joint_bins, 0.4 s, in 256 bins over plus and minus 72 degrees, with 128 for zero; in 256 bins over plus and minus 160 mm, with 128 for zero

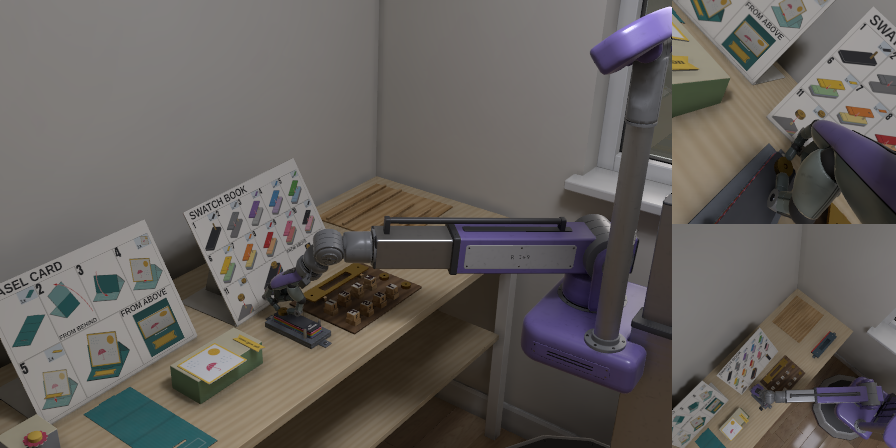R joints -41 93 155 -21 -62 37, 635 453 31, 0 1 -100, 99 15 0, 3, tips 17 32 104, 18 66 104, 7 32 73, -8 29 67, -17 31 59. Torso joints 500. Base. Camera -493 1775 1135, 53 -72 -45, -81 -59 0

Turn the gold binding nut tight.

128 128 128 127 128 130 15 127 124 129 128 131 129 128 128 128 128 128 129 128 128 128 128 128 128 128
